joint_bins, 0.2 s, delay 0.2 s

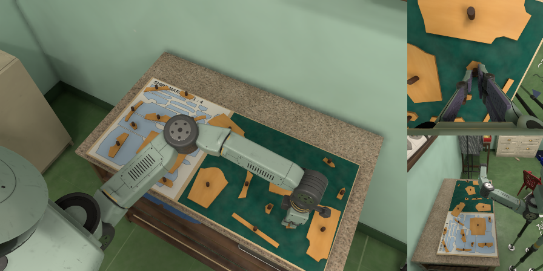R joints 5 106 96 81 73 87 -13, 632 -421 40, 0 0 -100, -95 -31 0, 11. Torso joints 619. Base. Camera 209 -412 1042, 44 33 -84, 59 -81 -2

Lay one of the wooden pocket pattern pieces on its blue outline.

128 131 125 126 125 132 129 1 128 128 128 128
